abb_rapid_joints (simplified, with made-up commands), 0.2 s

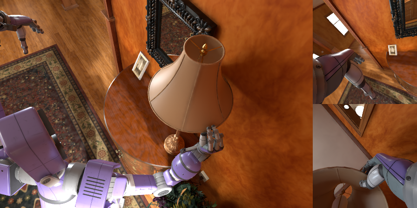R joints 27 42 50 102 24 37 71, 238 -534 603, 48 29 83, -72 -42 56, 20, tips 15 30 124, 24 66 125, 6 65 125, -10 40 66. L joints 146 25 -68 52 80 -115 27, 447 193 635, 0 0 -100, -100 0 0, 96, tips 15 12 123, 21 -106 124, 4 -106 125, -13 -107 122. Torso joints 526. Camera -82 -401 1246, 50 8 -87, 20 -98 3
T_ROB_R: MoveAbsJ [27.5,41.9,49.7,102.3,23.9,36.9,71.4], v10, fine, tool0;
T_ROB_R: g_MoveTo 20.5;
T_ROB_R: Set_thumb [15.0,29.7,124.5];
T_ROB_R: Set_index [23.8,65.5,125.3];
T_ROB_R: Set_middle [6.1,64.7,125.5];
T_ROB_R: Set_ring [-9.8,40.2,66.0];
T_ROB_L: MoveAbsJ [146.3,25.1,-68.1,52.4,80.3,-115.0,26.7], v10, fine, tool0;
T_ROB_L: g_MoveTo 96.0;
T_ROB_L: Set_thumb [15.0,12.0,123.1];
T_ROB_L: Set_index [21.1,-105.7,124.2];
T_ROB_L: Set_middle [4.0,-106.2,125.3];
T_ROB_L: Set_ring [-12.5,-106.9,121.5];
Set_torso [525.7];

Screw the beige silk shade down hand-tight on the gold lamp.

T_ROB_R: MoveAbsJ [27.7,42.1,49.5,102.0,24.1,36.7,71.6], v20, fine, tool0;
T_ROB_R: g_MoveTo 12.4;
T_ROB_R: Set_thumb [15.0,33.6,124.5];
T_ROB_R: Set_index [23.8,60.5,125.3];
T_ROB_R: Set_middle [6.1,59.7,125.5];
T_ROB_R: Set_ring [-9.8,40.5,66.2];
